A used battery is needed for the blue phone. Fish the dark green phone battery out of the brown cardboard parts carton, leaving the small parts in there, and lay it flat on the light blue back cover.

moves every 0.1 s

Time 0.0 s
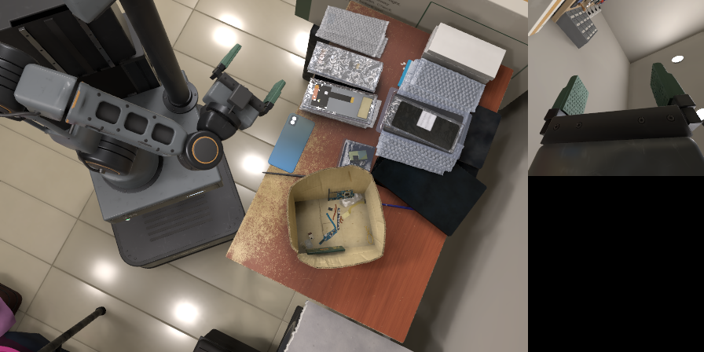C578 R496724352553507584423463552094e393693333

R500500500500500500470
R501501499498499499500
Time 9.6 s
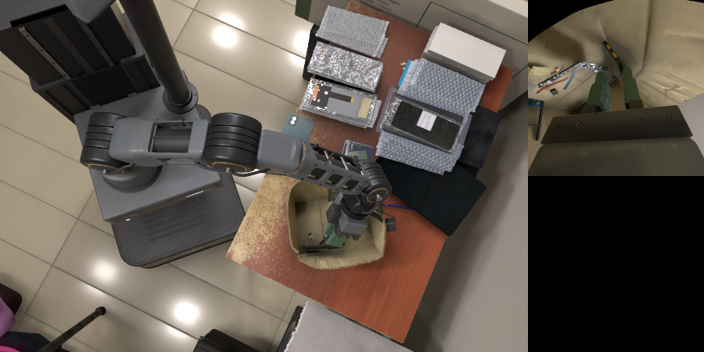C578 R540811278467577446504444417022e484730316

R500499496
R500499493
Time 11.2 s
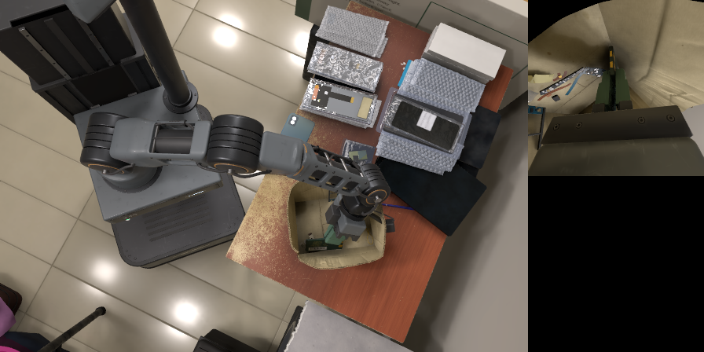C578 R540814278467577446504444417005e485732316

hold
R500499500
R500493501
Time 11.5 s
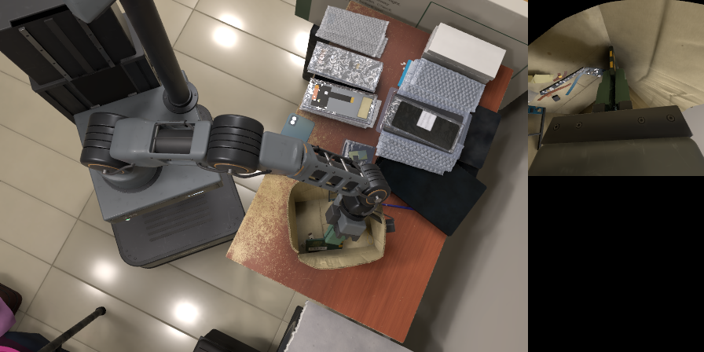C578 R540813278467577446504444417005e485732316

R500485503500499500500
R500471506
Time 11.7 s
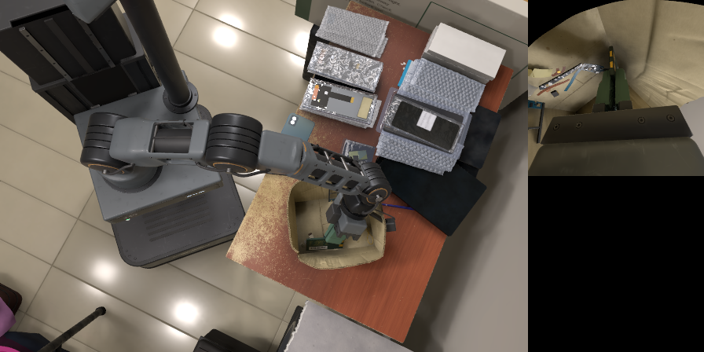C578 R540810278467577446504444417005e484730317

R500460508500498500500
R500450510500497500500
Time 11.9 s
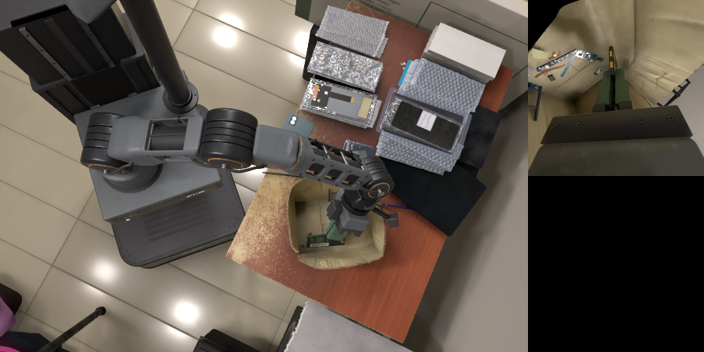C578 R540802280468577445505444417005e481725318

R499447511500497501500
R498446514500496501500
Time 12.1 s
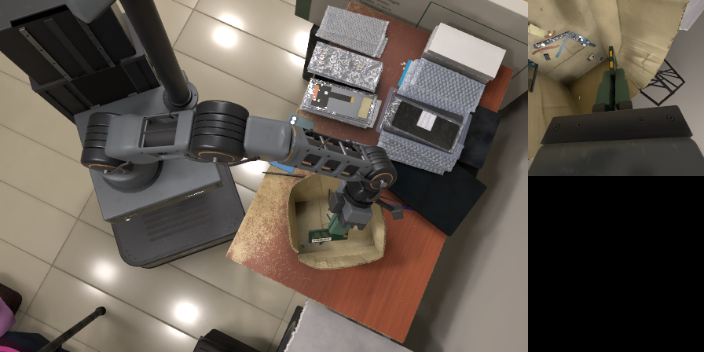C578 R540791282469577445508444418005e478720319

R497448517500494500500
R492457525500489500500
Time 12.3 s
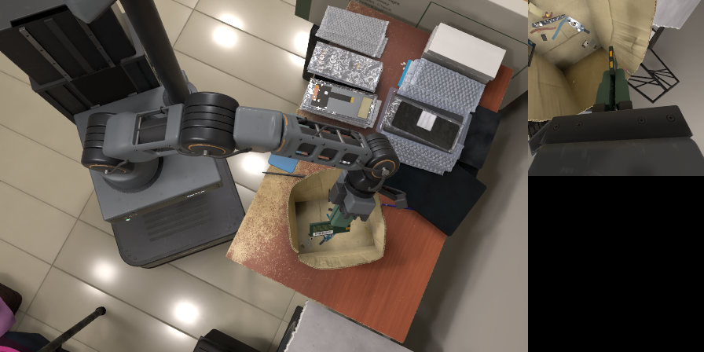C578 R539780286471577443511444418005e473714322

R487470531500484501500
R483484534500481501500
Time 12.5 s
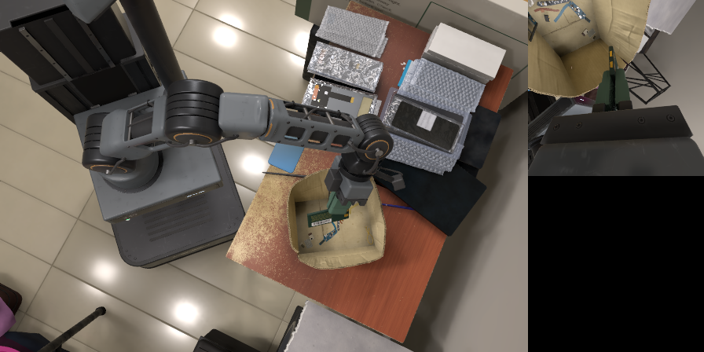C578 R536773292478577440521444420005e467708325

R482495533501481500500
R482500533501481500500
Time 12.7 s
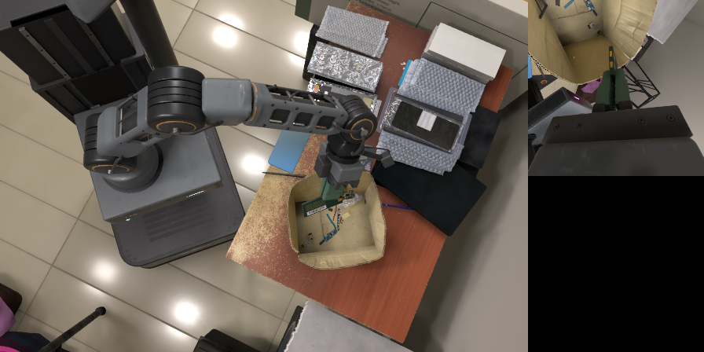C578 R533771300487577438532444424005e460703328

R483501534501481501500
R483502534501481501500
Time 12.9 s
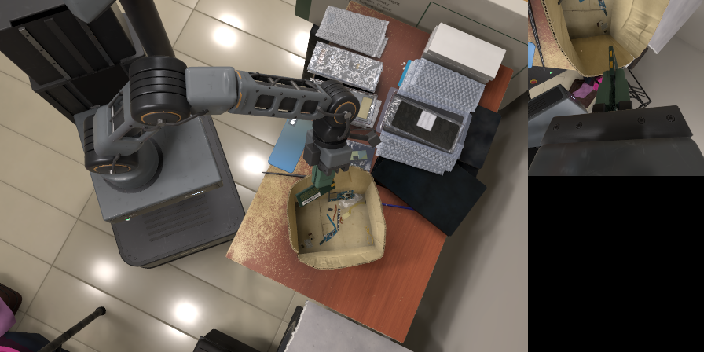C578 R529772307495578437543445429005e454699331

R482502534501481501500
R482502534501481501500
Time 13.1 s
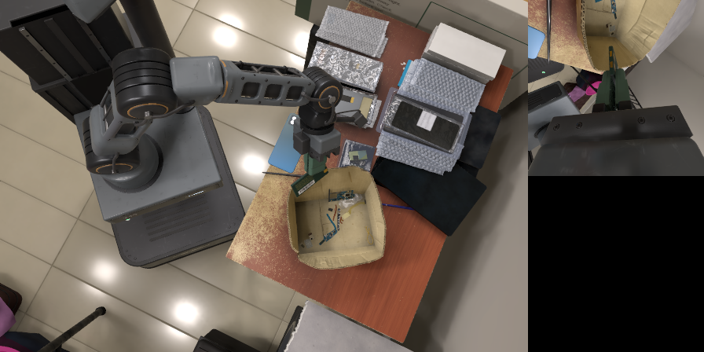C578 R525772314504578437553445436005e448696332

R482502534501481500500
R483507534501481500500
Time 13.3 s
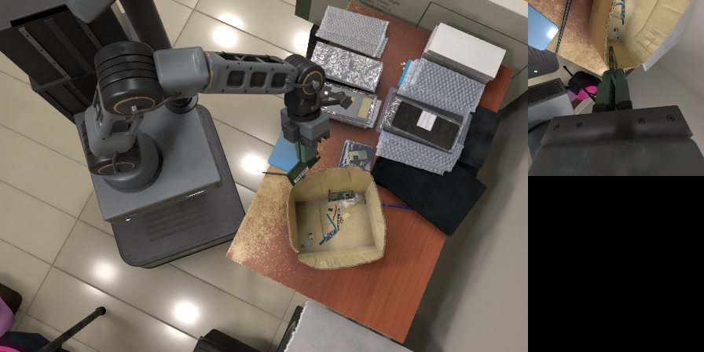C578 R521773322513578439562445444005e443694334

R483514533501481501500
R485526531501482501500
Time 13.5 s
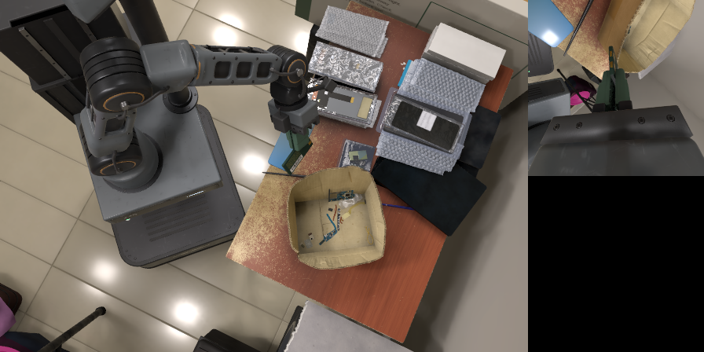C578 R518775329521578441570446453005e439693334

R486538527501483501500
R489547521501485500500
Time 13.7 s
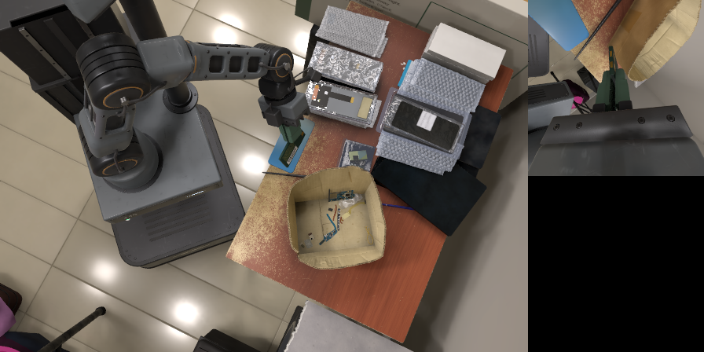C578 R515783335528579445575446462005e439693336

R492552515501488500500
R494551510501491500500
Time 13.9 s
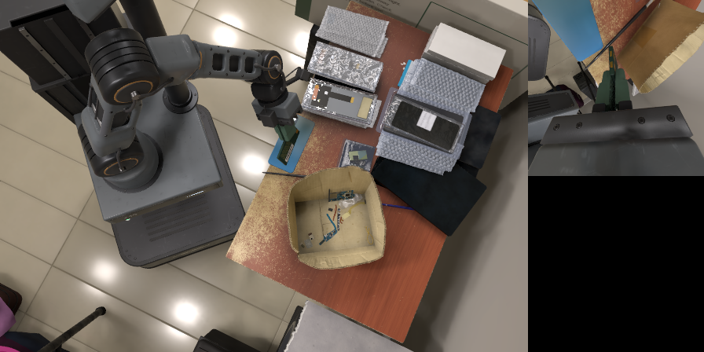C578 R513794338533579448579446469005e443695339

R495546507500494501500
R497533505500496500500
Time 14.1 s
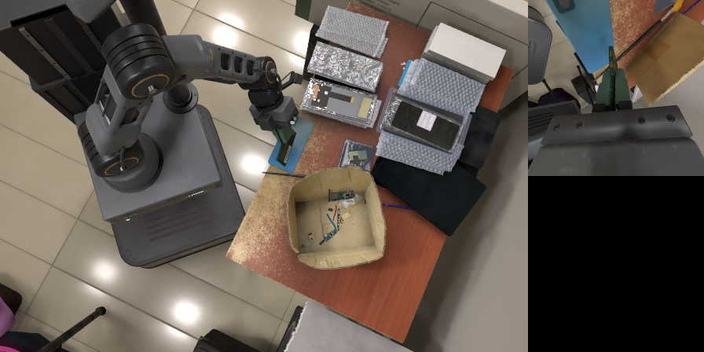C578 R512805340535579450580447473005e449698343

R498520504501497500500
R499509501
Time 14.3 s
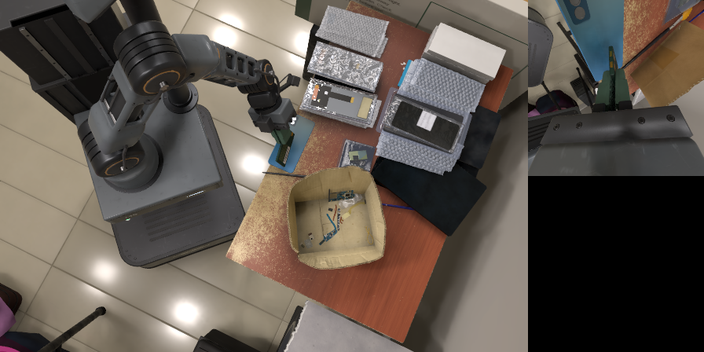C578 R512809341537579451581447475005e451700345

hold
hold
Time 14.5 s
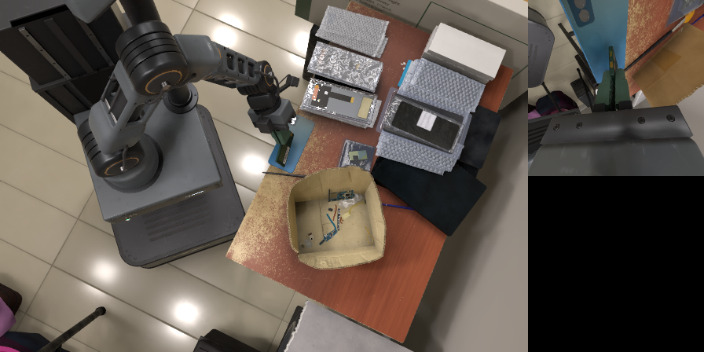C578 R512810341537579451581447475005e452700345

R500499500
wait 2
R500500501
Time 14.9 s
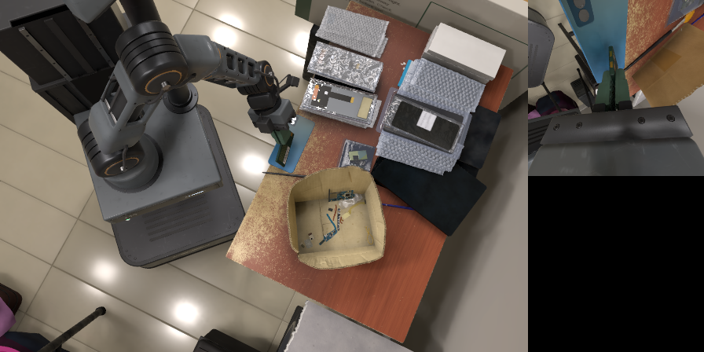C578 R512810341537579451581447475005e452700345

R501502502
R501504503
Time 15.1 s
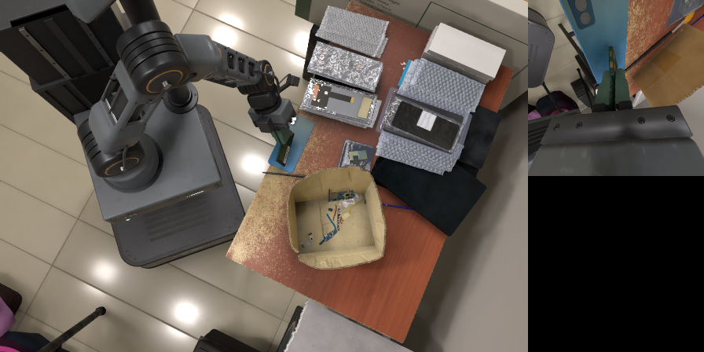C578 R512811342537579451581447475005e452701345

R502504504
R501503504499500500500
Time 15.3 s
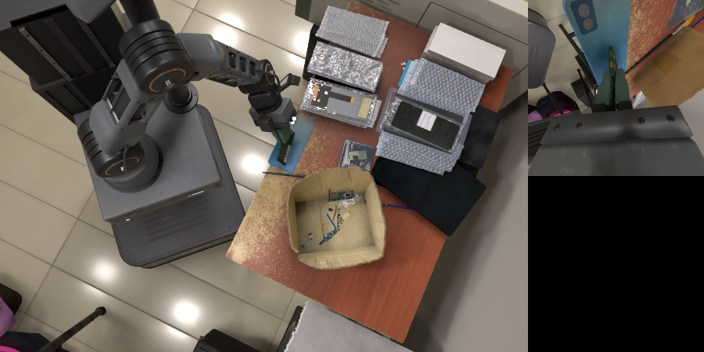C578 R513812343537579451581447475005e453701346

R501504503
R501505502
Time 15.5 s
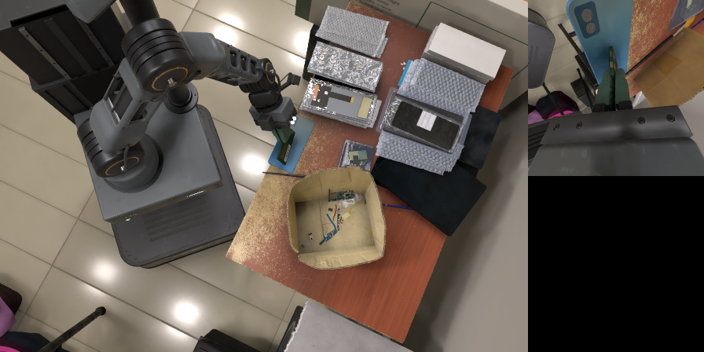C578 R513813343536579450581447475005e454702347

R500505501
R500505501
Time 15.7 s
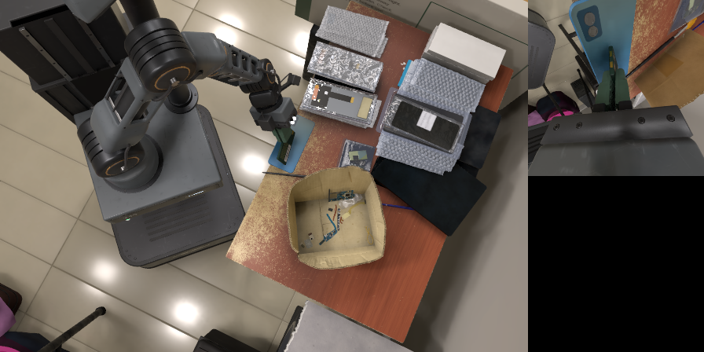C578 R513814343537579451581447475005e455703347

R500505500
R500500500
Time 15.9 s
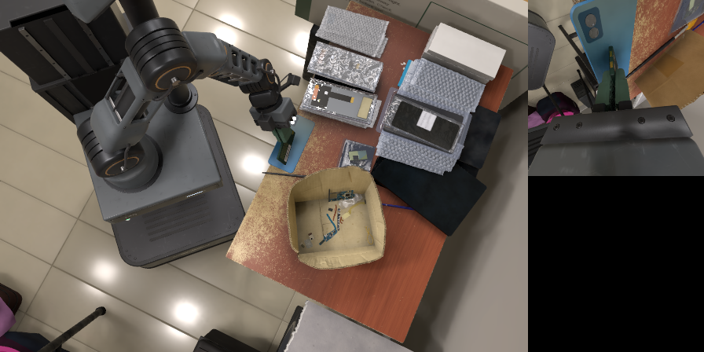C578 R513814343537579451580446475005e455703347

hold
hold
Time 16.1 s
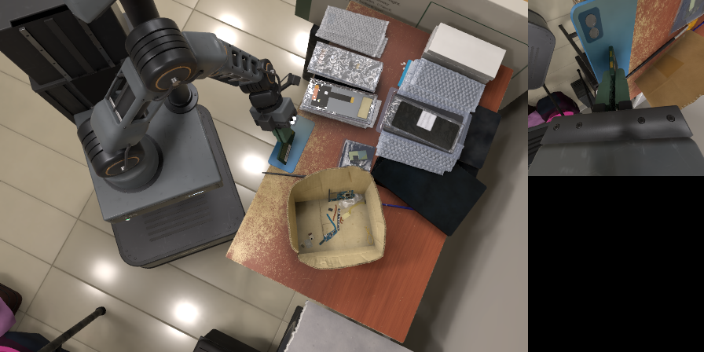C578 R513814343537579451581447475005e455703347

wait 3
R500500500500500500540
R500500500500501500540
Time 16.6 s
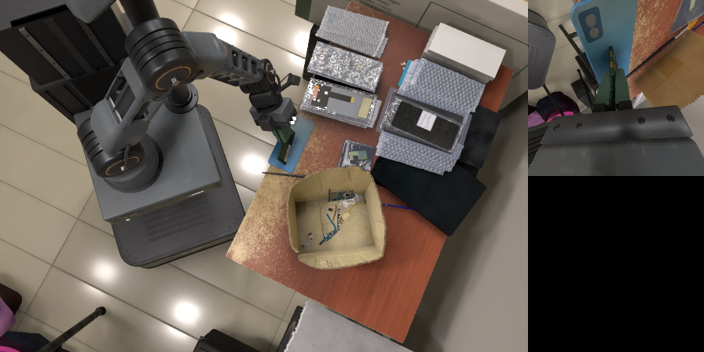C578 R513814343537579451581447475005e455703347

R500500500500501500540
R500500500500500500537
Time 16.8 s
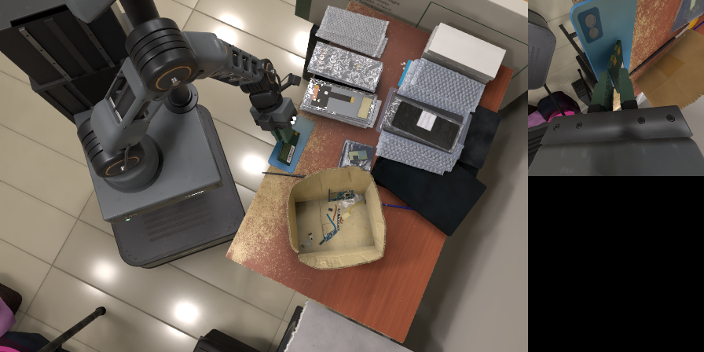C578 R513814343536579450581447474018e455703347

hold
hold
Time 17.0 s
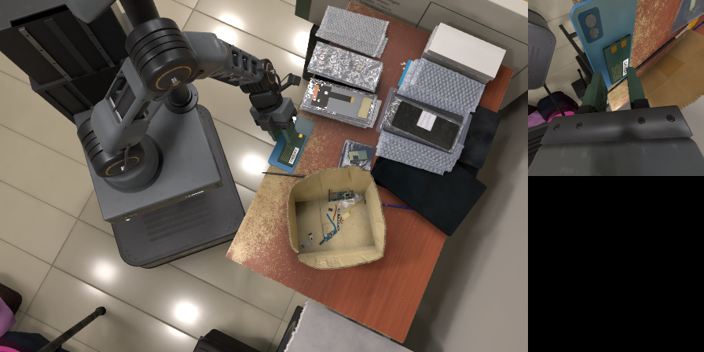C578 R513814343536579451581447475036e455703347

hold
hold
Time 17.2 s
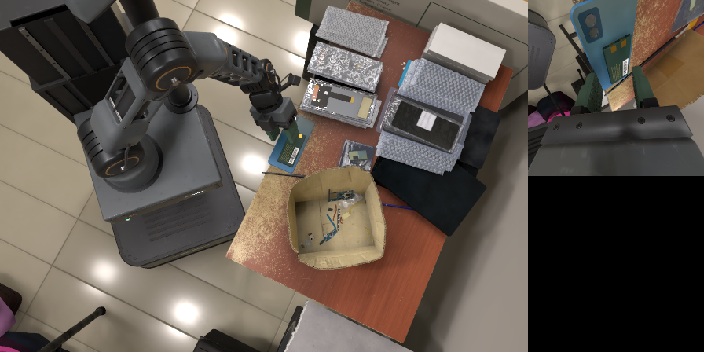C578 R513814343536579451581447475046e455703347

hold
R498499500
R495499502
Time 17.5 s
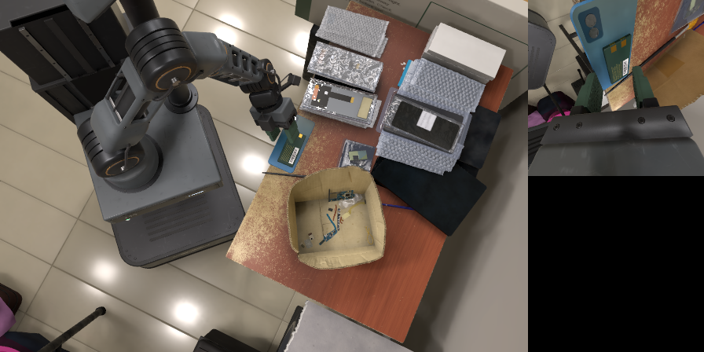C578 R513814343536579451581447475046e455703347

R494496503
R494493503
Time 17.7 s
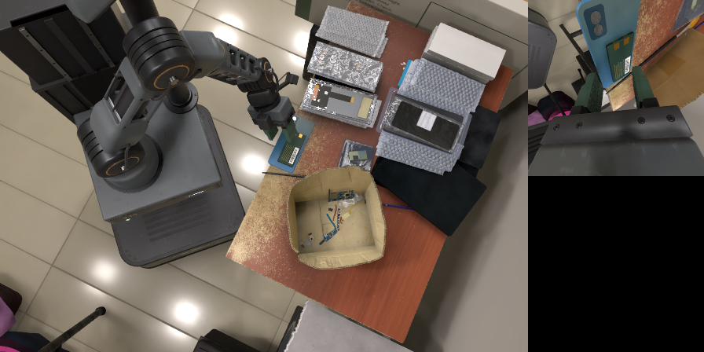C578 R511813344536579450581447475046e454702348

R495484502
R496474501
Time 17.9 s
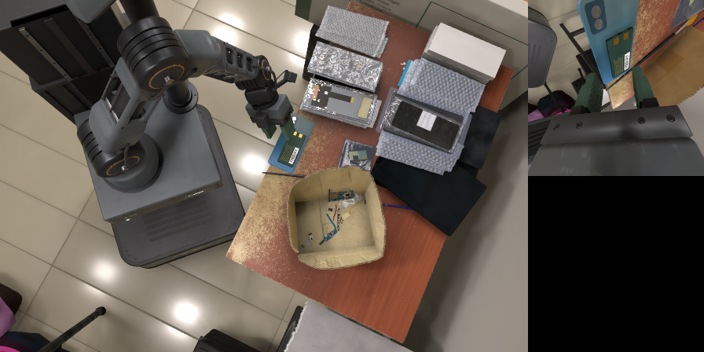C578 R510810345536579451581447475046e451701347

R498465501
R499461501
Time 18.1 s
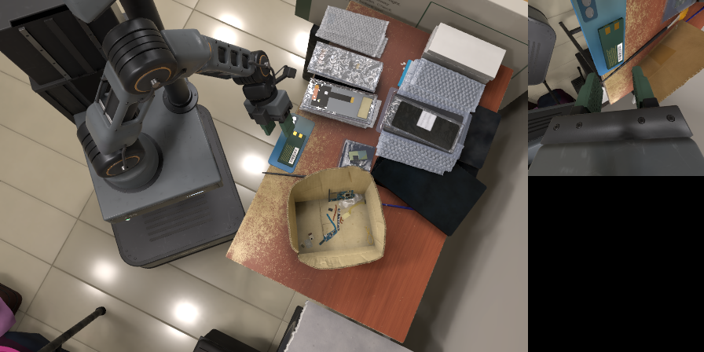C578 R510803345536579451581447475046e446697344

R500466501
R500474500
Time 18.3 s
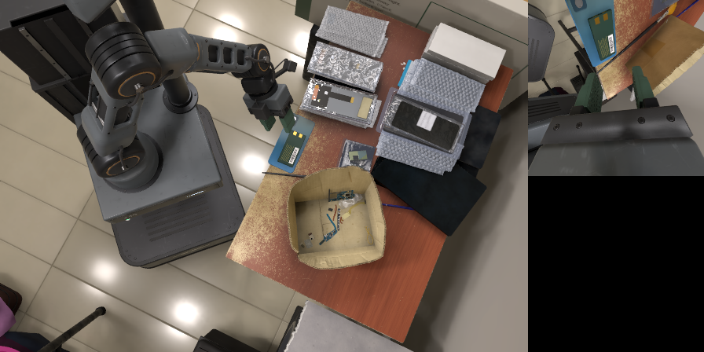C578 R509795345536579451581447474046e441695341

R500486500
R499494500
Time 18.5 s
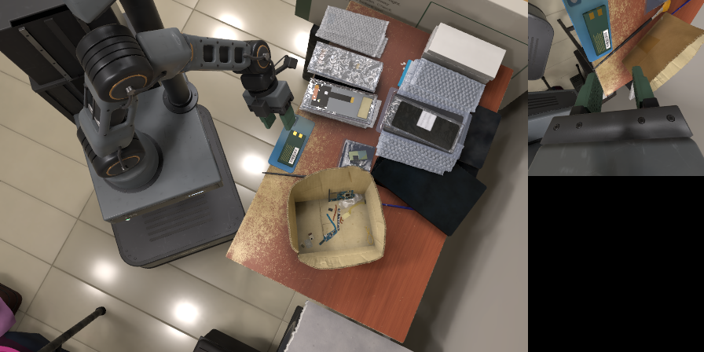C578 R509792345536579451581447474046e438694339

R500499500
hold
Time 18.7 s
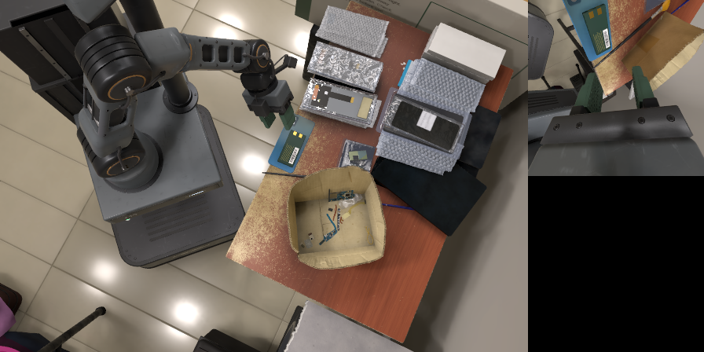C578 R509791345536579451581447474046e438694339

hold
hold
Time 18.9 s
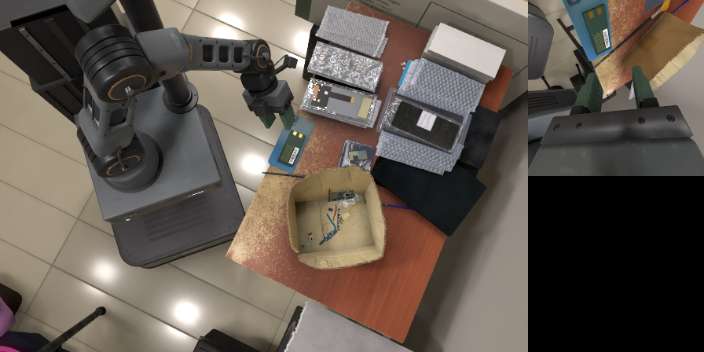C578 R509791345536579451581447474046e438694339

hold
hold
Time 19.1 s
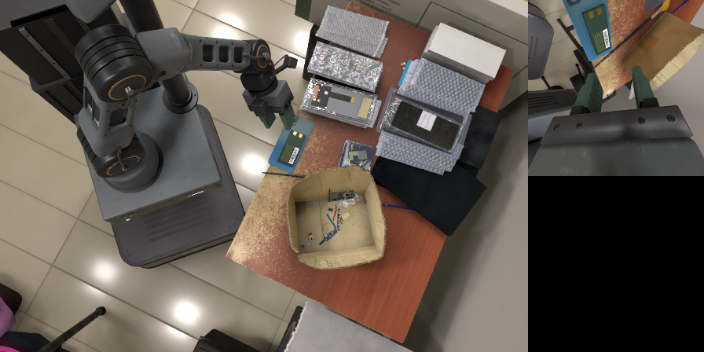C578 R509791345536579451581447474046e438694339

hold
hold
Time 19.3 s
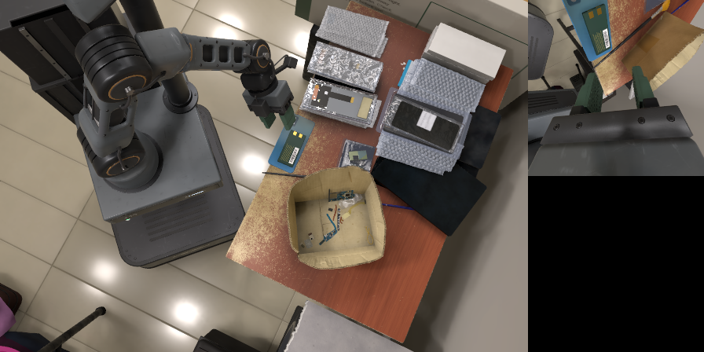C578 R509791345536579451581447474046e438694339

done
